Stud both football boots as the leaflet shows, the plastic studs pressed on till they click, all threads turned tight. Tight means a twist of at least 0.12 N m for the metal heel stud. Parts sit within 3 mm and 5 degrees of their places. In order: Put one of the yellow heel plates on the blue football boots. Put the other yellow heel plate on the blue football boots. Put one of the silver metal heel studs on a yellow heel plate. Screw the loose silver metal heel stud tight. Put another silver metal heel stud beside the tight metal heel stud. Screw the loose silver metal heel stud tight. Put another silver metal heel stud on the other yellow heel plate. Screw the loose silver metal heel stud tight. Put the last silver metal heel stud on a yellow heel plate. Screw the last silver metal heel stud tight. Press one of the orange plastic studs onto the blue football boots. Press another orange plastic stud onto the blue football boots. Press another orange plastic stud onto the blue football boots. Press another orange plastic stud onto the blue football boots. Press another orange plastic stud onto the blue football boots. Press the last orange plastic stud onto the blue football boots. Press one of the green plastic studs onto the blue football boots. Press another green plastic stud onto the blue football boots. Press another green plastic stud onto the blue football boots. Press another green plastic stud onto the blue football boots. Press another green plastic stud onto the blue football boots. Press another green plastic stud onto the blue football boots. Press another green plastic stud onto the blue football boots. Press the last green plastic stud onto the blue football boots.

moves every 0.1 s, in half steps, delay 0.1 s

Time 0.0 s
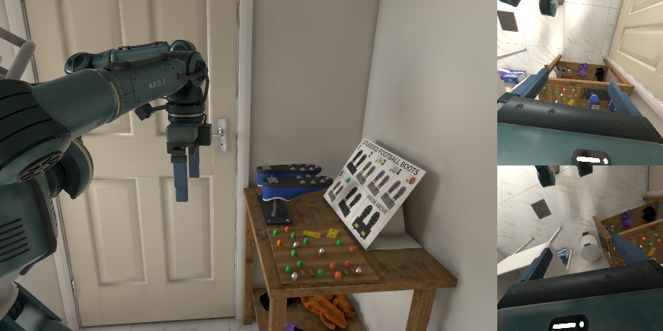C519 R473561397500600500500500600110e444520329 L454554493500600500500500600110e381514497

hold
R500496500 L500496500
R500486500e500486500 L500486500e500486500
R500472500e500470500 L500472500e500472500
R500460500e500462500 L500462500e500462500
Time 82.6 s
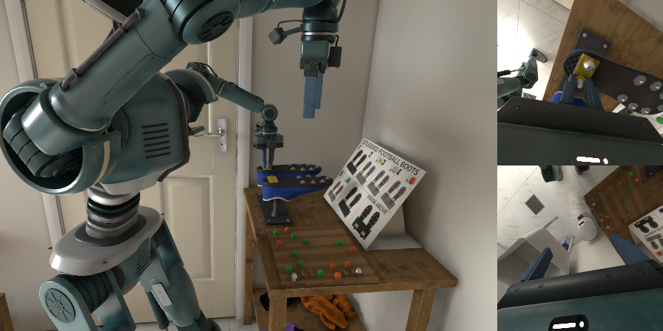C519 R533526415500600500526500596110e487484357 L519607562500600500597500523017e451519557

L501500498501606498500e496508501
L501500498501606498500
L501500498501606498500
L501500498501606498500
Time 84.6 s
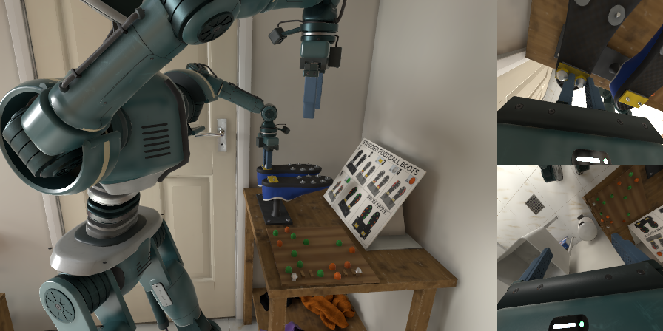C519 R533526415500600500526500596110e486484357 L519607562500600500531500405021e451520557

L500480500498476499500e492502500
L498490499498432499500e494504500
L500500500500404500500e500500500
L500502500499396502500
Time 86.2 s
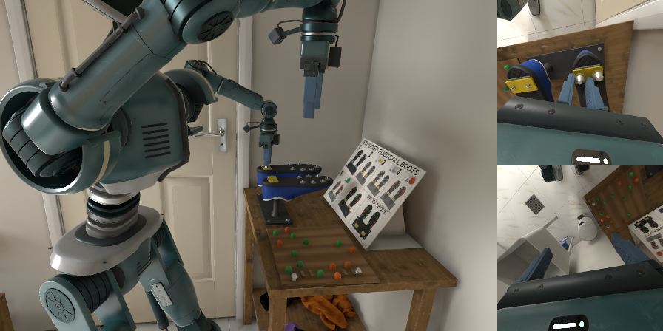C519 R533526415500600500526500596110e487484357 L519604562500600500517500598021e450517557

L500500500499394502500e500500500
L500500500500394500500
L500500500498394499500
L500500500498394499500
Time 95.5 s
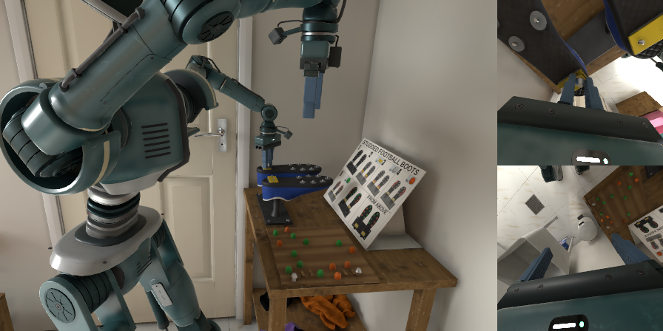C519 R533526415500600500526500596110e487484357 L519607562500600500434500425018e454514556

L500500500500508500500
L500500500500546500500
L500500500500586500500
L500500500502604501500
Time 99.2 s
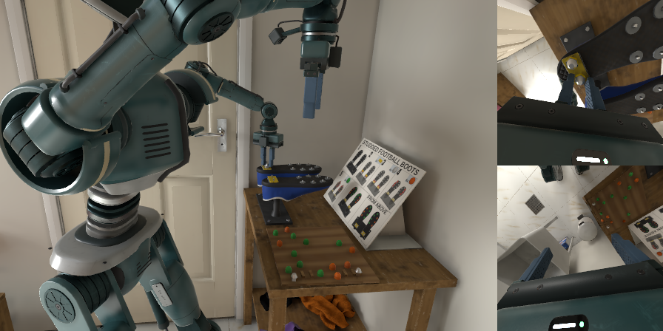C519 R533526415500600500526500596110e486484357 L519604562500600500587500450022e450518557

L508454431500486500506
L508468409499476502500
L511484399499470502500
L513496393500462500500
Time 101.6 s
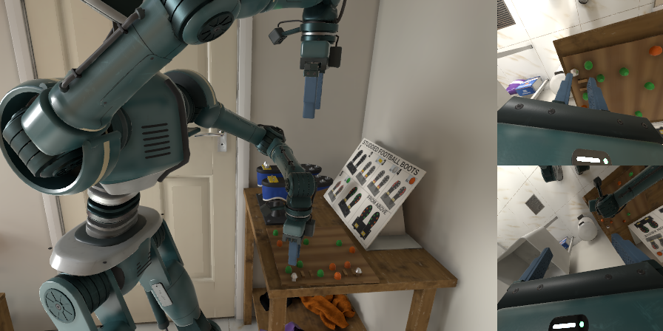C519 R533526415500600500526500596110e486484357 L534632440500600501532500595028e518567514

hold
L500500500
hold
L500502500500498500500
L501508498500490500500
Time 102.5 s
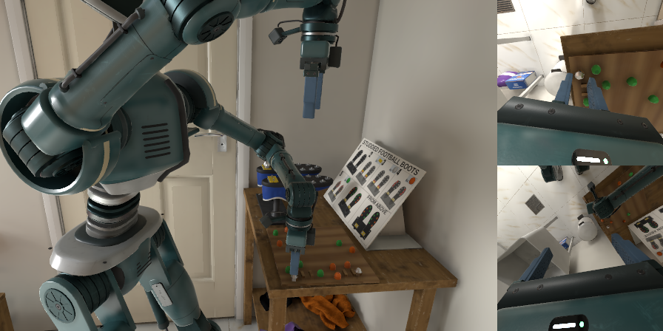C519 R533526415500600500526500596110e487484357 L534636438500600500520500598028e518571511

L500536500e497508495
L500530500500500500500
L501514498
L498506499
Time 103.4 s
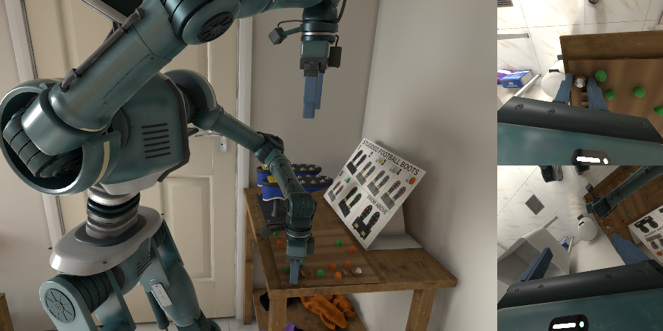C519 R533526415500600500526500596110e486484357 L534643438500600500515500599024e517573510

hold
hold
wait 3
L501480504
L500460515500498500500
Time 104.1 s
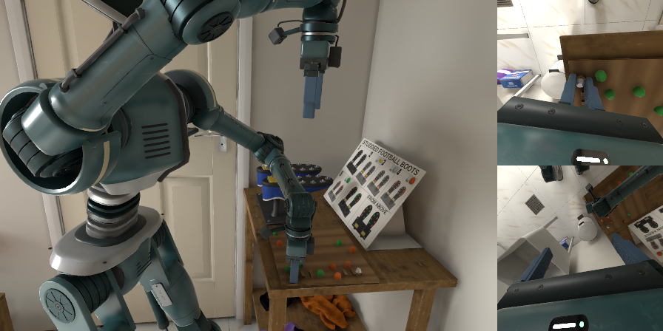C519 R533526415500600500526500596110e486484357 L534643438500600500515500599017e517573510

L497448539500494500500
L492444562500488500500
L491442579500482500500
L489444586500474500500
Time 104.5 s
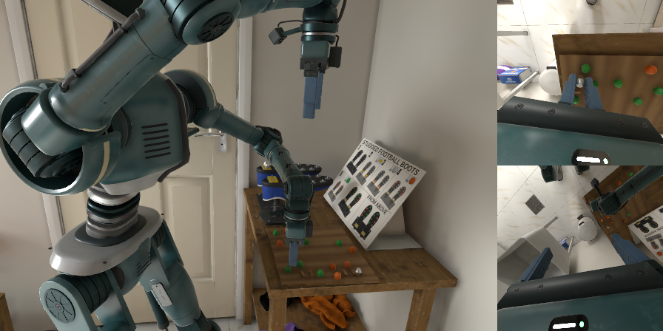C519 R533526415500600500526500596110e487484357 L534634444500600500512500599017e515567519

L489446593502468501500
L489448593501464502500
L489450593499462502500
L489452595500462500500
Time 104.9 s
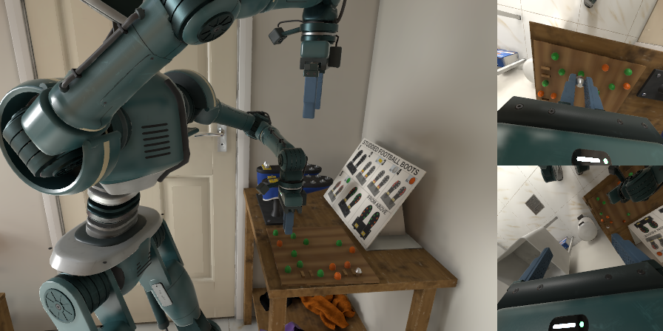C519 R533526415500600500526500596110e487484357 L531620466500600500487500599017e506557536

L489454595502462501500
L489456595502462501500
L490458597500462500500
L489460599500460500500
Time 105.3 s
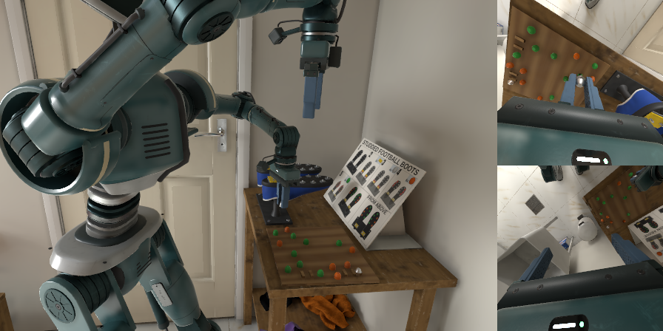C519 R533526415500600500526500596110e487484357 L528610487500600500458500591017e490541551

L489460599500460500500
L489462599500462500500e418436515
L489466599500462500500
L489472601500462500500
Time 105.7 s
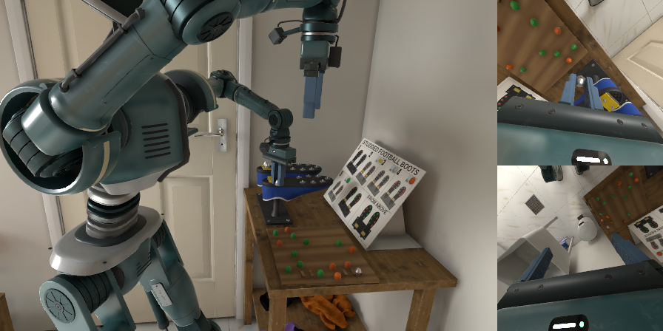C519 R533526415500600500526500596110e487484357 L526601509500600500433500574017e471524557

L490478597502468501500
L491488587501472502500
L493502567500478500500
L496512543500486500500
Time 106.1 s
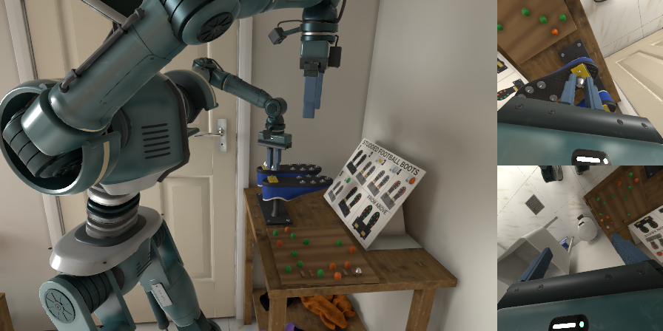C519 R533526415500600500526500596110e486484357 L523596530500600500416500555017e458515556

L498510520
L500504506502498501500
hold
hold
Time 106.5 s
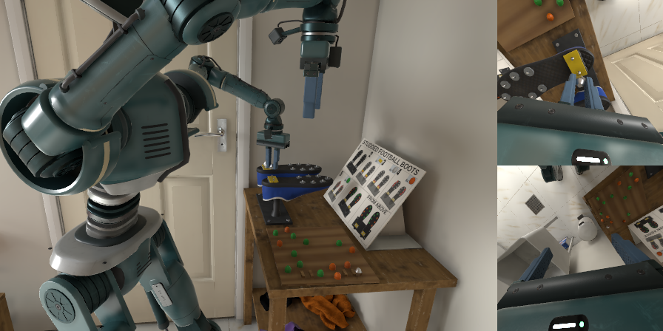C519 R533526415500600500526500596110e486484357 L522598536500600500413500549017e456514556

L501512498
L501524496
L502526499
L500524500
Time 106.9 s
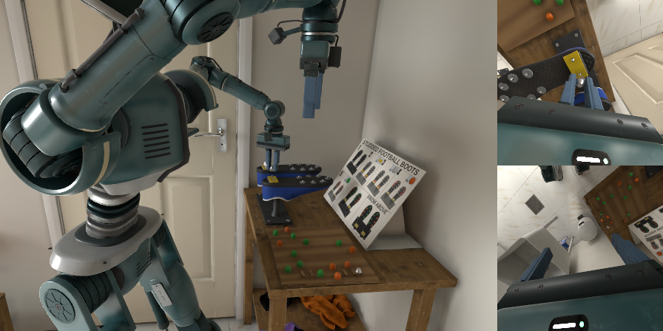C519 R533526415500600500526500596110e486484357 L523601535500600500413500549017e457514556

L500520500
L500514500
L500512500
L500510500498506499500
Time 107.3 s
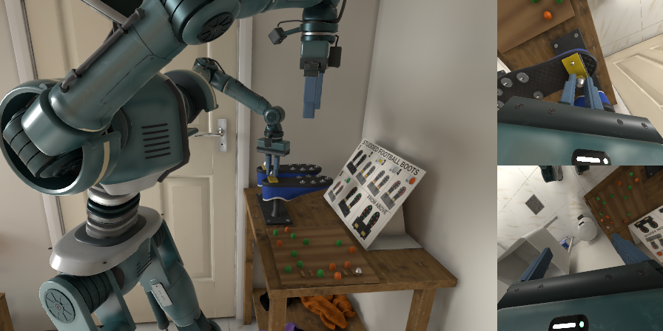C519 R533526415500600500526500596110e486484357 L523605535500600500413500549017e459515557

L500506500500542500500
L500504500500582500500e499508502
L500504500500600500500
L500504500500604500500
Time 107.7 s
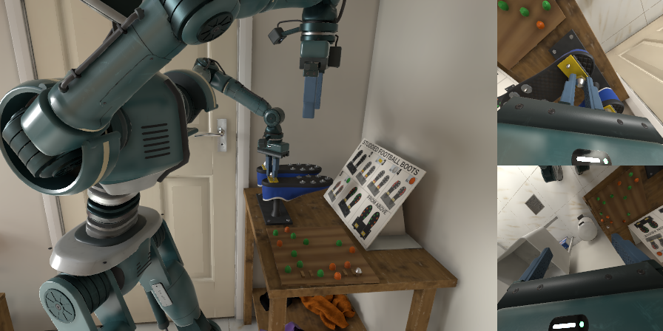C519 R533526415500600500526499596110e486484357 L523606536500600500432500574017e459516557

L501504498500604500500
L501504498501604498500
L501504498501604498500
L501504498500604500500e499508502
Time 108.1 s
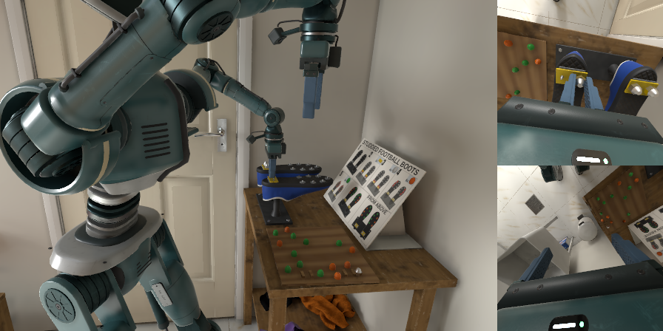C519 R533526415500600500526500596110e487484357 L522606536500600500503500600017e459516557

L501504498500604500500
L501504498500604500500
L501504498500604500500
L501504498500604500500
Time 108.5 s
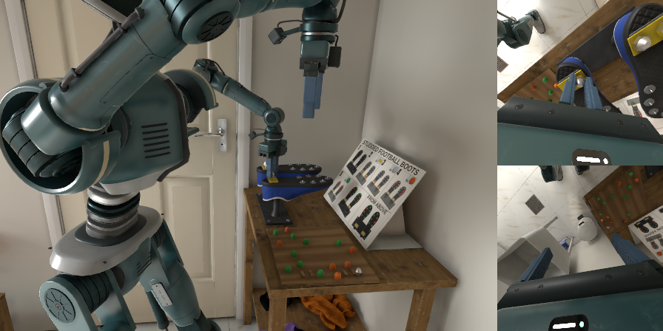C519 R533526415500600500526500596110e487484357 L523606536500600500572500569017e459516557

L501504496501604498500
L501504496501604498500
L499504496500604500500
L499504496500604500500e502506501
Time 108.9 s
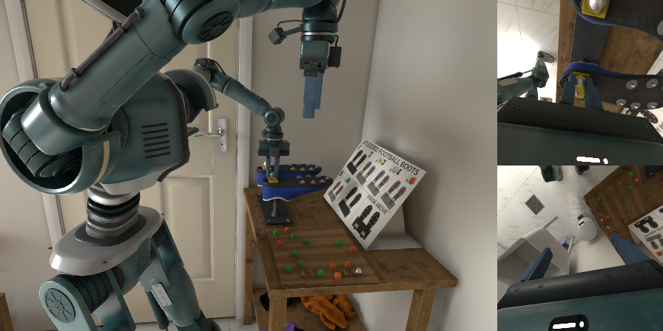C519 R533526415500600500526500596110e487484357 L523606536500600500600500498017e459516557

L499504498500604500500
L499504498501604498500
L499504498501604498500
L499504498500604500500
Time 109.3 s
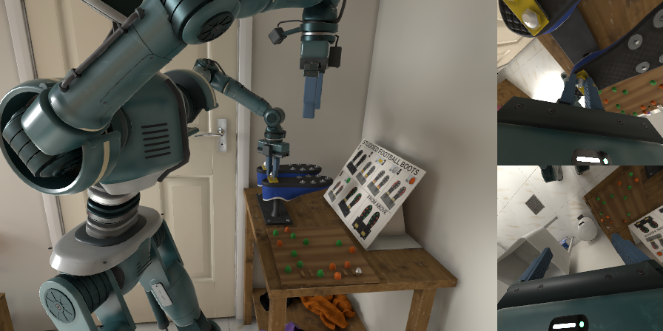C519 R533526415500600500526500596110e487484357 L523606536500600500570500429017e459516557

L499504498500604500500e502506501
L499504498500598500500
L499504498500560500500
L499504498500522500500
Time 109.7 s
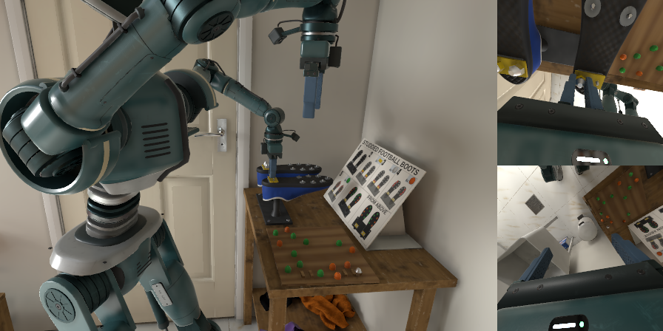C519 R533526415500600500526500596110e487484357 L523606536500600500501500400017e459516557

hold
hold
L498504499500500500510
L498504499500500500508
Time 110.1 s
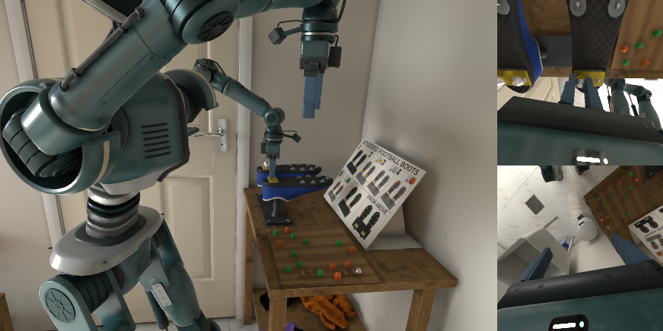C519 R533526415500600500526500596110e487484357 L523606536500600500492500400017e459516557

hold
hold
hold
hold
L502500501500492500500
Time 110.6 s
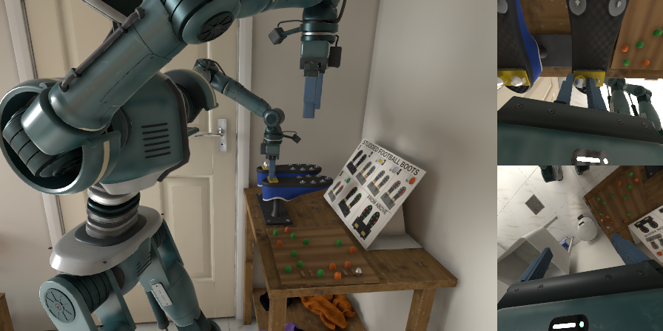C519 R533526415500600500526500596110e487484357 L523607536500600500492500400025e459516557

L502500501500456500500
L500500500499416502500
L498500499499398502500
L500500500500394500500e493504502
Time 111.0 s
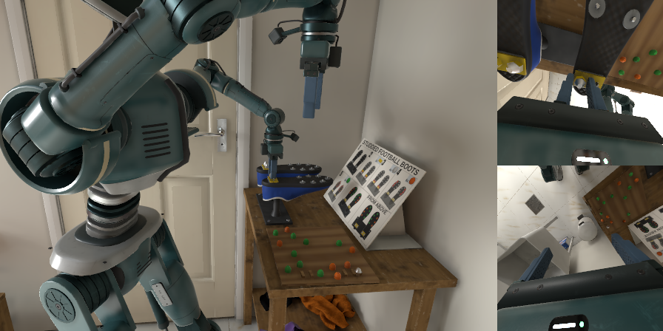C519 R533526415500600500526500596110e487484357 L523607536500600500525500403025e460516557

L500500500500394500500
L500500500500394500500
L500500500500394500500
L500500500500394500500
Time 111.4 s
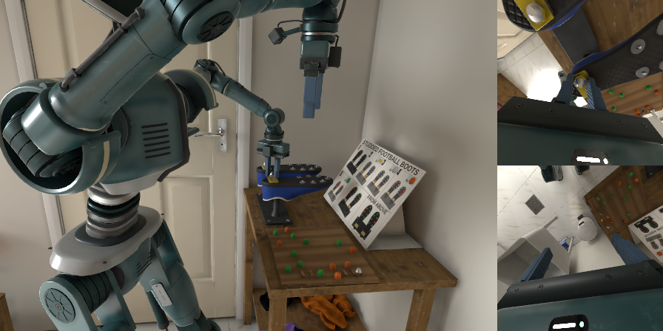C519 R533526415500600500526500596110e487484357 L523607536500600500587500451025e459517557

L500500500498396501500
L500500500498394501500e498504501
L499500502500394500500
L500500500500396500500
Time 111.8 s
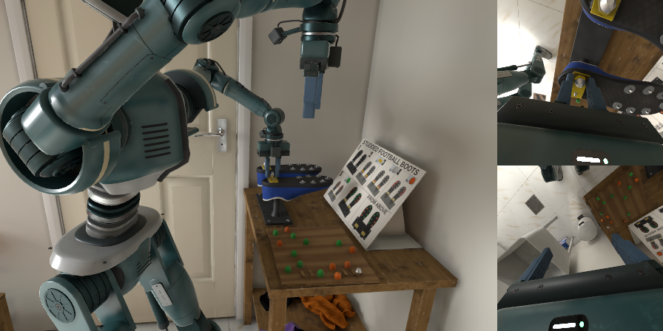C519 R533526415500600500526500596110e487484357 L523607536500600500596500529025e459516557

L500500500500394500500
L500500500499394502500
L500500500499394502500
L500500500500394500500e498506501
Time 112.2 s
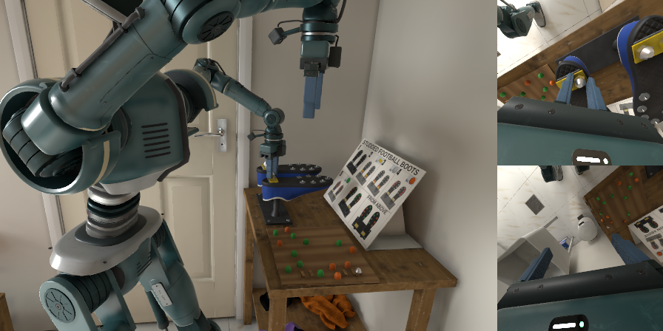C519 R533526415500600500526500596110e487484357 L523607536500600500546500589025e460516557

L500500500500396500500
L500500500498394499500
L500500500498394499500
L500500500499394502500
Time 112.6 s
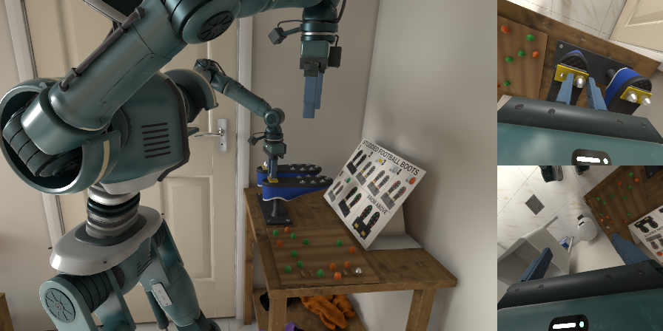C519 R533526415500600500526500596110e487484357 L523607536500600500477500597025e459516557

L500500500499394502500
L500500500500394500500e496502501
L500500500500394500500
L500500500500394500500
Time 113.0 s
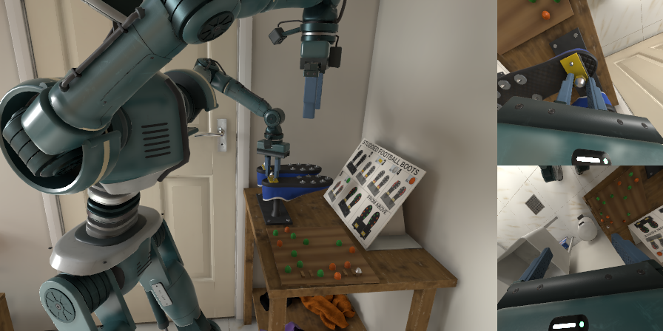C519 R533526415500600500526500596110e487484357 L523607536500600500409500542025e459516557

L500500500500394500500
L501500498498402499500
L500500500498440499500
L500500500500478500500
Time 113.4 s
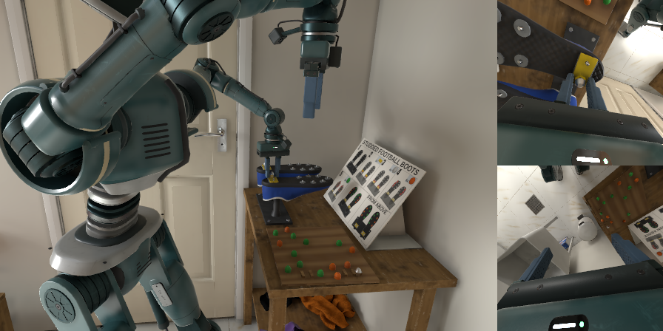C519 R533526415500600500526500596110e486484357 L523607536500600500403500474025e460516557

L500500500
hold
L500500500500502500475
hold
